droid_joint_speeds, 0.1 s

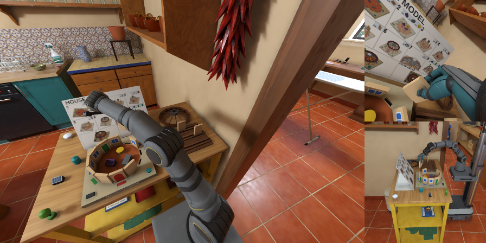R joints -22 36 11 54 -39 70 61, 595 201 192, 1 -1 -100, 91 -42 1, 7, tips 13 31 105, 19 51 106, 3 51 105. Torso joints 472. Base. Camera 16 123 613, 68 -33 -65, -43 -90 0

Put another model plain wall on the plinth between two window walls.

[-0.01, -0.01, -0.11, 0.72, -0.11, -0.59, 0.43, 1.00, 0.000, 0.000, 0.000, 0.000, 0.000, 0.000, 0.000, 0.000, 0.000, 0.000, 0.000, 0.000, 0.00]
